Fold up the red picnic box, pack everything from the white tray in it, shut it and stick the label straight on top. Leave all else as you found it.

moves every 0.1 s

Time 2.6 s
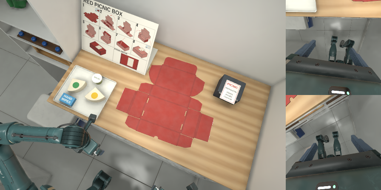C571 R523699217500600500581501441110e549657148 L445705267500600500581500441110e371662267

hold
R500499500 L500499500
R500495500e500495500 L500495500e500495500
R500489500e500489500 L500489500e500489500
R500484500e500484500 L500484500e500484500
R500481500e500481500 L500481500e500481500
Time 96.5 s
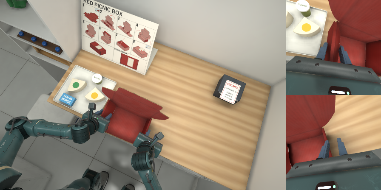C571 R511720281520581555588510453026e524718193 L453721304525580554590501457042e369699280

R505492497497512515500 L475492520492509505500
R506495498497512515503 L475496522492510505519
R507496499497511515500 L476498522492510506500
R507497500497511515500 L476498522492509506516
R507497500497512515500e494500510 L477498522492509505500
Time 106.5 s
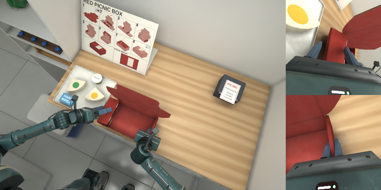C571 R512737289527577559592498461009e549697202 L455728311574554541566431471072e346703260

L513496497501499503500
L512494495503500507500
L512496495505500511497
L513498495506500513500
L513500495506500514492
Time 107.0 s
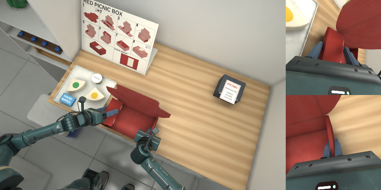C571 R512737289527577559592498461009e549697202 L461726309565561545576444468069e356708262

L511502495506500514500
L508505497505500513492
L503509499504500511500e513500507
L500510501503500508494
L499508501502500504500
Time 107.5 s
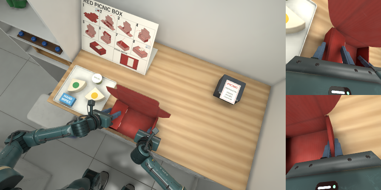C571 R512737289527577559592498461009e549697202 L464729308550570551586465464048e365709266

hold
hold
hold
L499505501502500506490
L497508502505500512490
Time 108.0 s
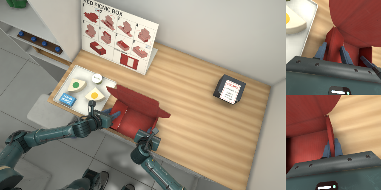C571 R512737289527577559592498461009e549697202 L464731308547571553588469463040e366709267

L496510502506500515490
L495510502506500515500
L497511500502501515497
L498514499497501515500
L498516497494500514500
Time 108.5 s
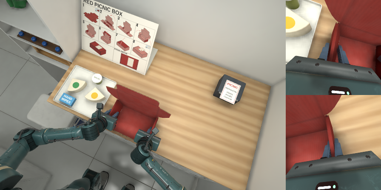C571 R512737289527577559592498461009e549697202 L462736308528578556592496460028e374709270

L498515496492500512472
L498509498494500507500
L498503501
L500500500
L499499501499500500500
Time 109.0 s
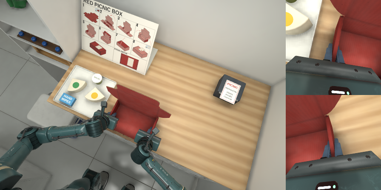C571 R512737289527577559592498461009e549697202 L460740308520585549592502460009e377709271

L498499501
L498499501500499501500
R500505500
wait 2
R500505500499501498505 L500502502502499501505
L500505503505499501500
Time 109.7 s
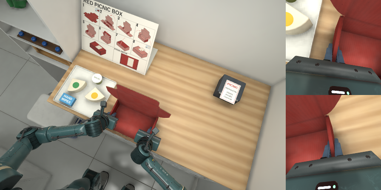C571 R512737289527577559592498461009e549697202 L460740308521585549591501460009e376709271

R500508499 L500507503507499502500
R500510499498500497500 L500510503507499502500
R499513499497500496500 L500512503506499502505
R499515499497500496500 L500515503506499503500
R499517499497501495505 L500517503507499503500
